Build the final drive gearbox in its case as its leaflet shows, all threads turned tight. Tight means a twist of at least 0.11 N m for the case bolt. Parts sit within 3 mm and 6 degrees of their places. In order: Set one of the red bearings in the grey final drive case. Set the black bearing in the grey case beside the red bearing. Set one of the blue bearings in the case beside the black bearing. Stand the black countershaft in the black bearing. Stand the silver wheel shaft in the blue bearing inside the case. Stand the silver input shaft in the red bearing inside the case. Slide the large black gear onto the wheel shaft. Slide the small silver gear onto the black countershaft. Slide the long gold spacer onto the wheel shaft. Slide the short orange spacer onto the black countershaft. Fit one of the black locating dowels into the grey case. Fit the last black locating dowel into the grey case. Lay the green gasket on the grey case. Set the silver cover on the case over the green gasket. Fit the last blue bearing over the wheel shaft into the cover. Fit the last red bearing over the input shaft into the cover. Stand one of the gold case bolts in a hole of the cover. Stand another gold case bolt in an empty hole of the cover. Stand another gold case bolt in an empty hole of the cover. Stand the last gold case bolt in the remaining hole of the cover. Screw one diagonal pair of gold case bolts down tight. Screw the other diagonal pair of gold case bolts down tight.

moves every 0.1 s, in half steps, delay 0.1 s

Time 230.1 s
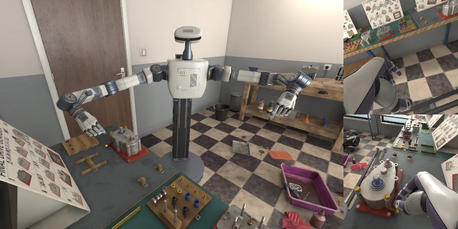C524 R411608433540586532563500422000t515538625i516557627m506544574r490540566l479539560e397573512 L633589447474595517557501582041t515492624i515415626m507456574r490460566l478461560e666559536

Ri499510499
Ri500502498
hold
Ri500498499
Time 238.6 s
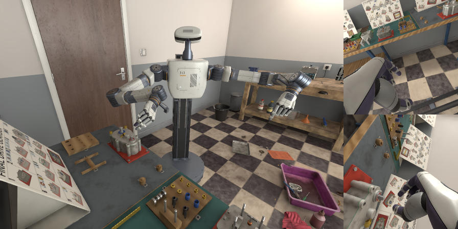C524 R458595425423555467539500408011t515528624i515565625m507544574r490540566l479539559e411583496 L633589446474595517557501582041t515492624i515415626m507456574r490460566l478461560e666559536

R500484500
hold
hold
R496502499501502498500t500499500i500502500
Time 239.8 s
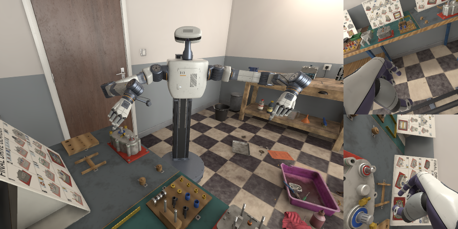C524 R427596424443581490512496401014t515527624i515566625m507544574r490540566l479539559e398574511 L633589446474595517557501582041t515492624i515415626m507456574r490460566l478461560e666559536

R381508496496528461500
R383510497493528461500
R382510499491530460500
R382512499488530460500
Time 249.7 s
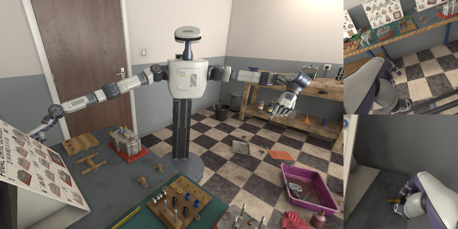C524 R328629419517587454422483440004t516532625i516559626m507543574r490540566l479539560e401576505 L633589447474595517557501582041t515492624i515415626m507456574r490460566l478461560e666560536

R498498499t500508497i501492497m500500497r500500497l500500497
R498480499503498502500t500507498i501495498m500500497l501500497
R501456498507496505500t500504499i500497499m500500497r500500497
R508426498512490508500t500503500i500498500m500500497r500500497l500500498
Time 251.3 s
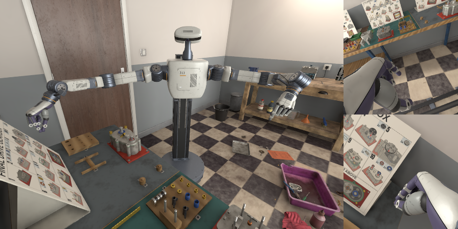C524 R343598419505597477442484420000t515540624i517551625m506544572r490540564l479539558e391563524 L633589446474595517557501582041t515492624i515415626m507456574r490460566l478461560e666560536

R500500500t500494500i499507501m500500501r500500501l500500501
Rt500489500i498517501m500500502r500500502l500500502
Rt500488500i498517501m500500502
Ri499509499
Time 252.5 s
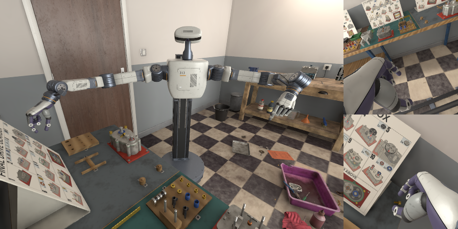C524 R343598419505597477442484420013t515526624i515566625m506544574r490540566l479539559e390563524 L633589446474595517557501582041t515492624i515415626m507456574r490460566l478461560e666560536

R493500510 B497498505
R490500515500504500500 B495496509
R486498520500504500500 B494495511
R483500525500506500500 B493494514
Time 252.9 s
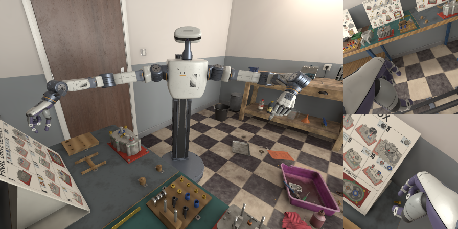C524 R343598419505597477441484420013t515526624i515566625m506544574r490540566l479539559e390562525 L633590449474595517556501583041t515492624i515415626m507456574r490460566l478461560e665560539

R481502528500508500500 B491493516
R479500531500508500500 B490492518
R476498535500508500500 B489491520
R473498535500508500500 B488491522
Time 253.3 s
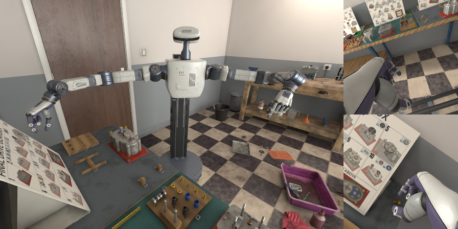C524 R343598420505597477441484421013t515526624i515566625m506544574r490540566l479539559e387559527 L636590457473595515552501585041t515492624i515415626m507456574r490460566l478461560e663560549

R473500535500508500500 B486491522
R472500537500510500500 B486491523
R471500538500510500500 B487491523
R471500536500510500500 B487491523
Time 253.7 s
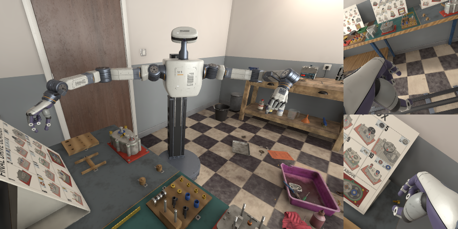C524 R343598421505597477441484421013t515526624i515566625m506544574r490540566l479539559e384552528 L638589469472595514546501589041t515492624i515415626m507456574r490460566l478461560e660560563

R471500531500510500500 B486492522
R472500530500508500500 B487492521
R474498531500508500500 B488493519
R475500526500508500500 B489494518
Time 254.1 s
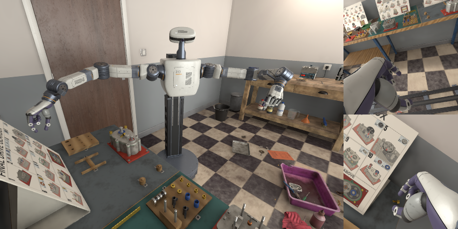C524 R342598421505597477441484421013t515526624i515566625m506544574r490540566l479539559e382546528 L640589482471595512540501591041t515492624i515415626m507456574r490460566l478461560e656560577

R481502524500506500500 B491495515
R483500518500504500500 B492496513
R488500514502504501500 B493497510
R492500509 B495497508
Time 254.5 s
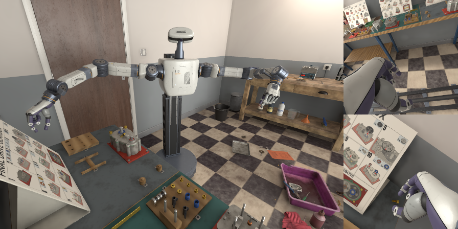C524 R342598421505597477441484421013t515526624i515566625m506544574r490540566l479539559e381542529 L642589492471595510536501593041t515492624i515415626m507456574r490460566l478461560e653560587

R494500505500502500500
hold
hold
hold
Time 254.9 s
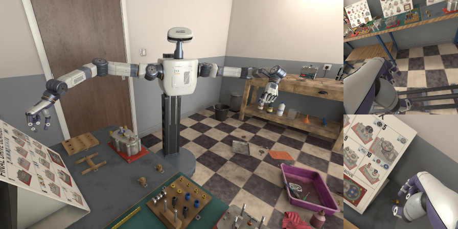C524 R341598421505597477441484421013t515526624i515566625m506544574r490540566l479539559e380541528 L642589495471595510535501594041t515492624i515415626m507456574r490460566l478461560e652560590

hold
hold
hold
hold
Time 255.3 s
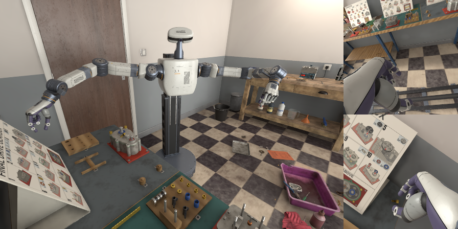C524 R342598421505597477441484421013t515526624i515566625m506544574r490540566l479539559e380541528 L642589494471595510535501594041t515492624i515415626m507456574r490460566l478461560e652560590

hold
hold
R483518493498500506500t500503500i500498500
R465536483499502512500t501505499i501496499m500500499
R450556473500502517500t500502500i500499500m500500499
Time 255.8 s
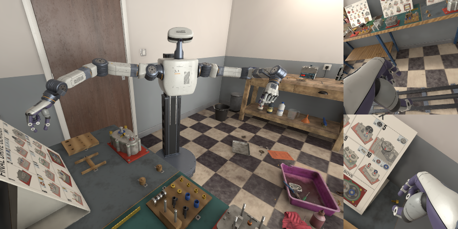C524 R339600420502597477441482421012t515528624i515565625m506544574r490540566l479539559e381545526 L642589495471595510535501594041t515492624i515415626m507456574r490460566l478461560e652560590

R441562469498502521500t501506499i501495499r500500499l500500499
R442566472497502522500t499499501i499501501m500500501r500501500l500499500
R450560478498502521500t500504499i500496499m500500499r500500499l500500499
R467554485499502516500t499497501i499502501m500500501r500500501l500500501
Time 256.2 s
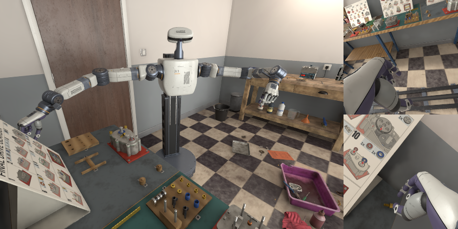C524 R328613414488596476443473422007t515531624i516563625m506544574r490540566l479539559e385561516 L642589494471595510535501594041t515492624i515415626m507456574r490460566l478461560e652560590

R481544489499502512500
R491526496t500497501m500500501
Ri500501500
hold
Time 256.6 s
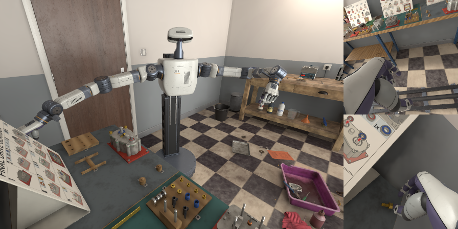C524 R324621412482595475445470423009t515530624i515564626m506543574r490540566l478539560e387567512 L642589494471595510535501594041t515492624i515415626m507456574r490460566l478461560e652560590

hold
R499514497
R499528497500498500500
R502534497
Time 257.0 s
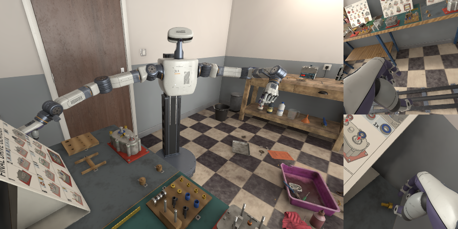C524 R324621412482595475444469423010t515529625i515564625m506543574r490540566l478539560e388567512 L642589494471595510535501594041t515492624i515415626m507456574r490460566l478461560e652560590

R498528499
R501522498
R500516500
hold
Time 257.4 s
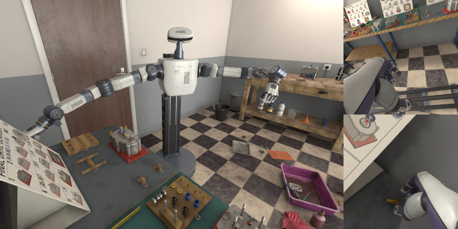C524 R324627412482595475445469422010t515529625i515564625m506543574r490540566l478539560e390571509 L642589494471595510535501594041t515492624i515415626m507456574r490460566l478461560e652560590

R500506500
hold
hold
Rt499498500
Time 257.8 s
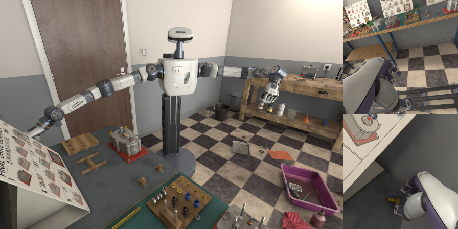C524 R324628412482595475445469422009t515530624i515564625m506543574r490540566l478539560e391572509 L642589495471595510535501594041t515492624i515415626m507456574r490460566l478461560e652560590

hold
hold
hold
hold
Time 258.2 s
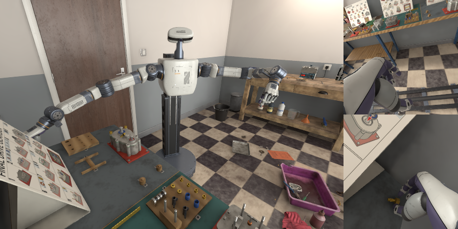C524 R324628412482595475445469422009t515530624i515564625m506543574r490540566l478539560e391572509 L642589495471595510535501594041t515492624i515415626m507456574r490460566l478461560e652560590

hold
Rt500497501
hold
Rt499497501
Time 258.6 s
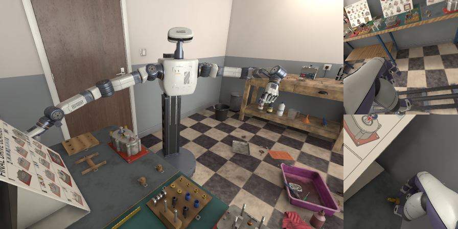C524 R324628412482595475445469422009t515530624i515564625m506543574r490540566l478539560e391572509 L642589495471595510535501594041t515492624i515415626m507456574r490460566l478461560e652560590

Rt500498501i500499500
Rt500504500i500496500
Rt500505500
Rt500505500i500495500
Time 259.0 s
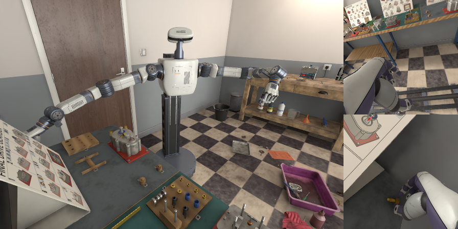C524 R324628412482595475445469422008t515530625i515563625m506543574r490540566l478539560e391572509 L642589495471595510535501594041t515492624i515415626m507456574r490460566l478461560e652560590

Rt500504500i501495500
Rt500500499i500499500
Rt500504498i501495498m500500499r500500499l501500499
Rt500508497i501492497m500500497r500500497l501500497
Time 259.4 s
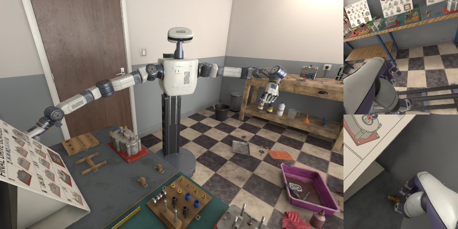C524 R324628412482595475445469422002t515534625i516560626m506543574r490540566l478539560e391572509 L642589495471595510535501594041t515492624i515415626m507456574r490460566l478461560e652560590

hold
R503490502501496503500t501508498m500500497r500500497l501500497
R511474505504494505500m500500497r500500497l501500497
R529462515508490510500t501505499i501496499m500500497r500500497
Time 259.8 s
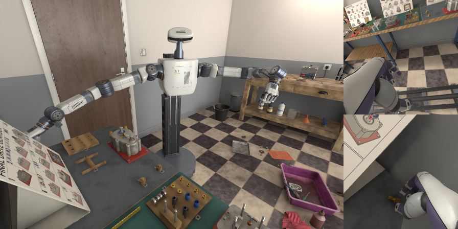C524 R324628412482595475446469422000t515536623i516557625m506544572r490540563l479539557e390571510 L642589494471595510535501594041t515492624i515415626m507456574r490460566l478461560e652560590

R552466526511482515500i500498500m500500497r500500497l500500498
R573474538514476519500t499494502i499505502m500499500r500500499
R590478545519474522500t499499502i499500502m500500506r500500506l499500505
R604480547518470527500i500499501e489400544
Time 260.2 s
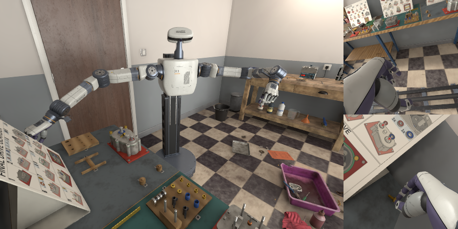C524 R333621417474594479459470414000t516540623i516554624m506544568r491540560l479539554e382555521 L642589494471595510535501594041t515492624i515415626m507456574r490460566l478461560e652560590

R610478541516468530500t500504501i501495500e494426544
R602480531514470526500t500504500e498448535
R558488515509484516500t501505498i501494498m500500499r499501499l501500500
Rt501510496i502489496m500500497r500500497l501500497
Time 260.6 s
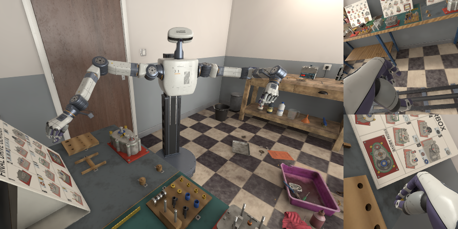C524 R356616426458589483486475404000t515540625i517553626m506544574r491540566l478539559e381538530 L642589495471595510535501594041t515492624i515415626m507456574r490460566l478461560e652560590

R499502497t501506498i501493498r500500497
Rt500505499i500495499m500500497r500500497
Rm500500497r500500497l500500498
Rm500500497r500501498l500501498
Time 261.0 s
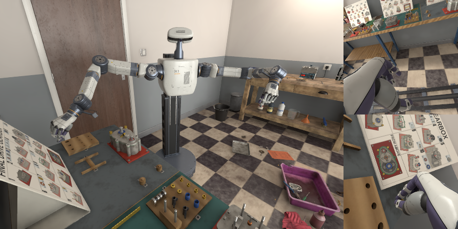C524 R356616426457589483487475404000t515540624i517551626m506544571r490540563l479539557e381538530 L642589494471595510535501594041t515492624i515415626m507456574r490460566l478461560e652560590

Rt501504498i501498499
Rt500498499i499506501m500500502r500500502l500500502
Rt500491499i498513500m500500505r500500504l500498503
Rt500489500i498515501m500500505r500500504
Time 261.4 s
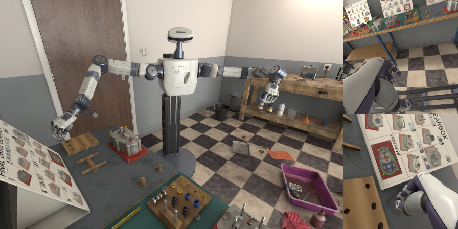C524 R356616426457589483487475404000t515538625i517550625m506544569r490541562l479540555e381538530 L642589494471595510535501594041t515492624i515415626m507456574r490460566l478461560e652560590

Rt500491500i499512500l500500502
Rt500496500i499506500
hold
Rl500500501
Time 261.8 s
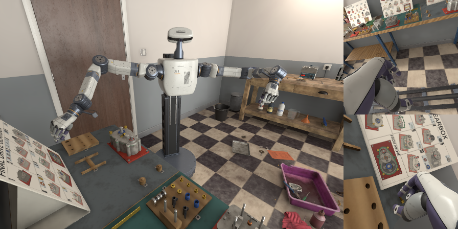C524 R356616426457589483487475404011t515528624i515565626m506544574r490540566l478539559e381538530 L642589494471595510535501594041t515492624i515415626m507456574r490460566l478461560e652560590

hold
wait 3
R493486500498508489500t500498500i500503499
R483474496495516475500
R465472488492522463500i500502500
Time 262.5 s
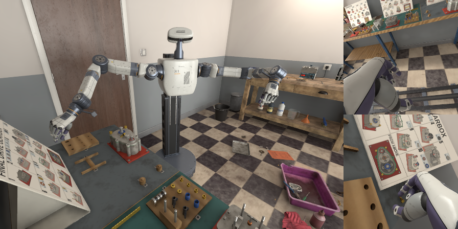C524 R355615426461591484482475405012t515528624i515566625m506544574r490540566l478539560e381537530 L642589494471595510535501594041t515492624i515415626m507456574r490460566l478461560e652560590

R452482482488524458500
R441492479483526454500
R437502479480528452500
R436510480477530453500
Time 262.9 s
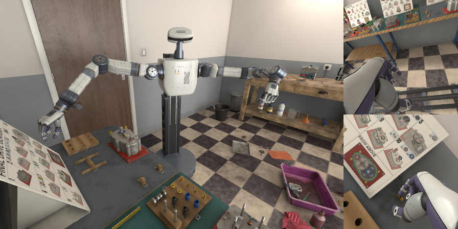C524 R346612422487597480458477412014t515526624i515567626m506544574r490540566l478539560e382537527 L642589494471595510535501594041t515492624i515415626m507456574r490460566l478461560e652560590

R436514480473530455500
R439520480471530458500
R442522482469530460500
R447522485469528464500
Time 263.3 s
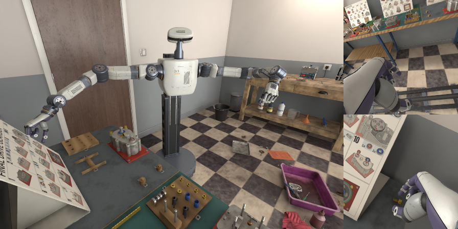C524 R334615417513592462433479428014t515526624i515567626m506544574r490540566l478539560e381551523 L642589494471595510535501594041t515492624i515415626m507456574r490460566l478461560e652560590

R454522486470524470500
R468526490474520477500
R480528494481514485500
R488520499490508493500
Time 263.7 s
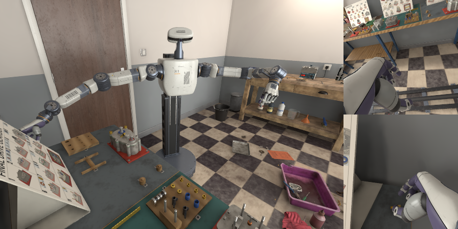C524 R326620414523579443419482444014t515526624i515567626m506544574r490540566l478539560e385563517 L642589494471595510535501594041t515492624i515415626m507456574r490460566l478461560e652560590

hold
hold
hold
R501512498
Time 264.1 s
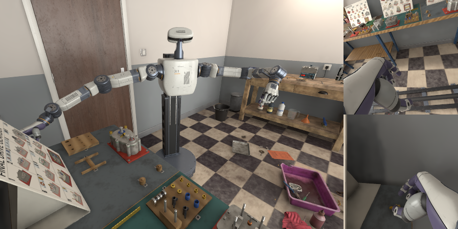C524 R326621414523576440418482446014t515526624i515567626m506544574r490540566l478539560e386567515 L642589494471595510535501594041t515492624i515415626m507456574r490460566l478461560e652560590

R499526497500498500500e515536486
R499532497e519546479
R498532499
R501522498
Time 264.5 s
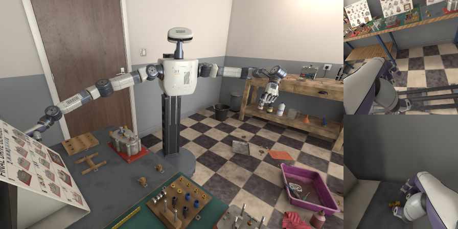C524 R325627413524576440418482445014t515526624i515567626m506544574r490540566l478539560e389574512 L642589494471595510535501594041t515492624i515415626m507456574r490460566l478461560e652560590

R503518499500498500500
R500508500
hold
hold
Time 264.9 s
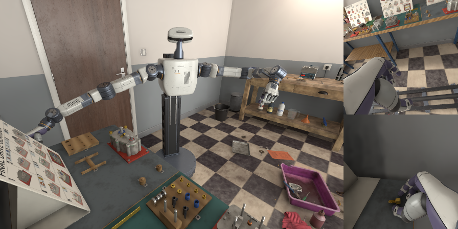C524 R326629413524576440419482445014t515527624i515567626m506544574r490540566l478539560e392576509 L642589494471595510535501594041t515492624i515415626m507456574r490460566l478461560e652560590

hold
Rt499504500i500495500
hold
Ri500495500
Rt500503500i501495500
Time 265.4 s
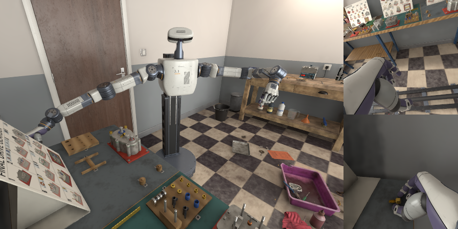C524 R326629413524576440419482445008t516530624i515563626m506544574r490540566l478539560e392576508 L642589494471595510535501594041t515492624i515415626m507456574r490460566l478461560e652560590

Rt499503500i501495500
Ri501494500
Rt499503500i500498500
Rt499502500i500496499
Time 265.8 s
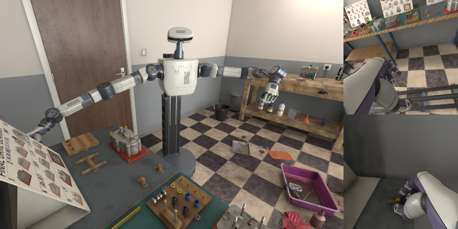C524 R326629413524576440419482445004t516532624i516559626m506544574r490540566l478539560e392576508 L642589494471595510535501594041t515492624i515415626m507456574r490460566l478461560e652560590

Rt500506498i501492497m500500498r500500498l501500498
Rt500507497i502490496m500500497r500500497
Rt500506498i501492498m500500497l501501497
Rt500504499i501496499m500500497r499500497
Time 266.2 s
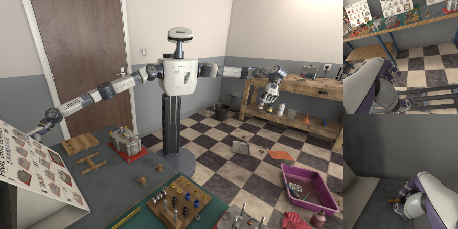C524 R326629413524576440419482445002t516533624i516556625m506544572r491540563l479539558e392576508 L642589494471595510535501594041t515492624i515415626m507456574r490460566l478461560e652560590

Rm500500497l500500498
Rt500505499m500500497r500501498l500500498e504510498
Ri500496499
hold
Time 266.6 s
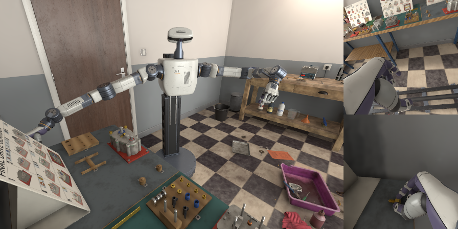C524 R326629413524576440419482444002t516533624i517557626m507544568r490541561l479540555e392577508 L642589494471595510535501594041t515492624i515415626m507456574r490460566l478461560e652560590

hold
Re504510498
Ri501494498
hold
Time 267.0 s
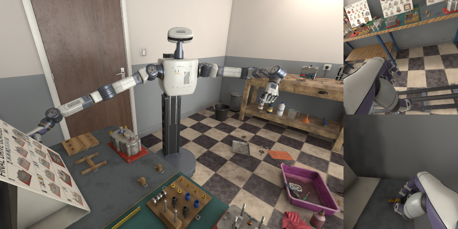C524 R326629413524576440419482444002t516534624i516557626m507544568r490541561l479540555e393578508 L642589494471595510535501594041t515492624i515415626m507456574r490460566l478461560e652560590

hold
Rt500505499l500501500e505508496
Rt500506499i501494498m500500499r499500499l500501499
Rt500505499m500500498r499501498
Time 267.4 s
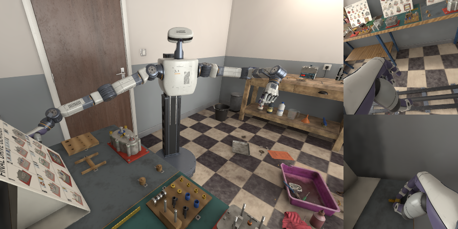C524 R326629413524576440419482445001t516534624i516557625m507544568r490541560l479540555e393579508 L642589495471595510535501594041t515492624i515415626m507456574r490460566l478461560e652560590

Rt500506498e506506495
Rt500507498i501493498l500500499
R503498499502498501500i501494498m500500499r500500499
R507482505505494503500i501493498l500500499e495530521
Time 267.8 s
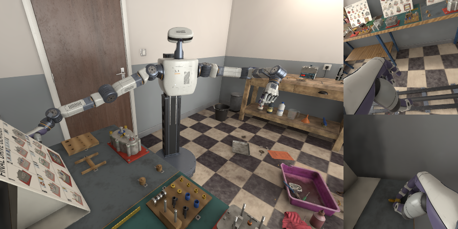C524 R326629413524577440419482444001t516534624i516556626m507544566r490542559l478541553e394581508 L642589494471595510535501594041t515492624i515415626m507456574r490460566l478461560e652560590

R518470510508486506500m500501498r500500498
R540466523513474509500t500503499i500496499m500500499r500500499e490546554
R563468531519462515500t500501500i500497499e488542564
R581472541522456520500t499500501i500499501m500499510r500498509l501498507
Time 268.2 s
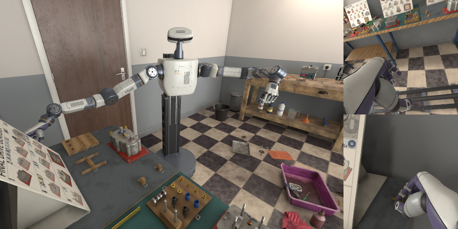C524 R332624417528582450428483433000t516539623i517552624m507544564r490542557l478541553e393588514 L642589494471595510535501594041t515492624i515415626m507456574r490460566l478461560e652560590

R594472543522450525500
R605478538521446526500t499502501
R610476527517444529500t500503501
R605480514515448527500t500504500
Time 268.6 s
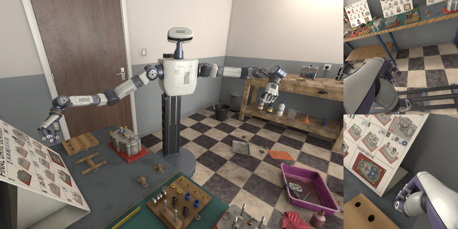C524 R351619426524593473459484410000t515538624i517552625m507544574r490540566l479539559e390594529 L642589494471595510535501594041t515492624i515415626m507456574r490460566l478461560e652560590

R565488504508466517500t500502499i500498499
Rt501507498i501493498m500500499r500500498l500501499
Rt500505498i501494498m500500497r500500497l501500498
R499500497l501500497
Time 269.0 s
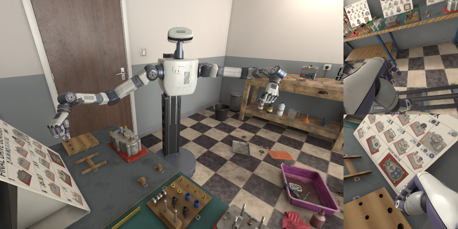C524 R362617428518596481479485403000t515540624i517551626m507544574r490540565l478539559e390595532 L642589494471595510535501594041t515492624i515415626m507456574r490460566l478461560e652560590

Rm500500497r500500497l501500497
R500500500t500505499i500499500r500501499l500501499
Rt501506499m499500500r500501500
Ri500501500m500500501l500500501
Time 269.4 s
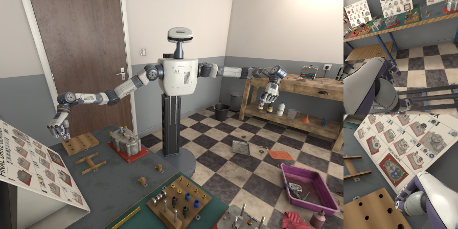C524 R362617428519596481479485403000t515538625i517549625m507544570r490540562l479540556e390595532 L642589494471595510535501594041t515492624i515415626m507456574r490460566l478461560e652560590

R500500500t501507498i501497499m500500501
hold
Rt500501499i500502500
Rt500492499i498512501m500500502r500500502l500500502
Rt500487499i498517500m500500503
Rt500488500i498516500r500500502
